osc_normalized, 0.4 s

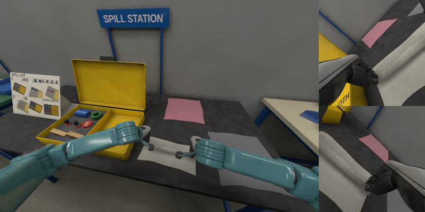R 455 -93 44, 0 0 -100, 100 -8 0, 0, tips 16 38 125, 22 50 126, 5 49 126. L 476 139 45, 0 0 -100, -100 8 0, 0, tips 14 -40 125, 22 -51 126, 3 -49 125. Base. Camera 164 15 530, 79 14 -60, 17 -99 0

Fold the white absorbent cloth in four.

[-0.072, 0.009, -0.084, 0.000, 0.000, 0.000, 1.00, 0.000, 0.000, 0.000, 0.000, 0.000, 0.000, 0.000, 0.000, 0.000, -0.070, 0.011, -0.089, 0.000, 0.000, 0.000, 1.00, 0.000, 0.000, 0.000, 0.000, 0.000, 0.000, 0.000, 0.000, 0.000, 0.000, 0.000, 0.000]
